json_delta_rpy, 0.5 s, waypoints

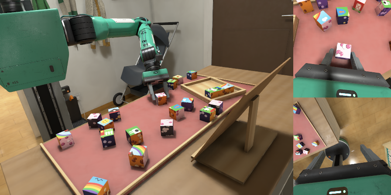R 514 -199 331, 0 0 -100, 0 -100 0, 110. L 395 453 33, 64 -17 -75, -26 -97 0, 52. Base. Camera 1077 73 385, -83 38 -41, 46 88 -11

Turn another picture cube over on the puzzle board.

{"right": {"position": {"x": 1.2, "y": 0.0, "z": -0.7}}, "left": {"position": {"x": 12.2, "y": -1.2, "z": 9.8}, "rotation": {"roll": 12.1, "pitch": 36.2, "yaw": 4.0}}}
